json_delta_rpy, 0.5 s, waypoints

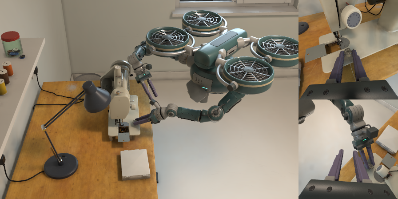R 324 -181 194, 6 67 -74, 100 -8 0, 28. L 436 -200 72, 39 -76 -52, -89 -45 0, 23. Camera 1573 931 1396, -60 -54 -59, -68 74 0

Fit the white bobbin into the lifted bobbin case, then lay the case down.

{"right": {"position": {"x": 0.1, "y": 0.0, "z": 0.1}}, "left": {"position": {"x": 1.4, "y": -1.9, "z": -4.6}, "rotation": {"roll": 0.1, "pitch": -0.1, "yaw": 0.1}, "grip": 0.00}}
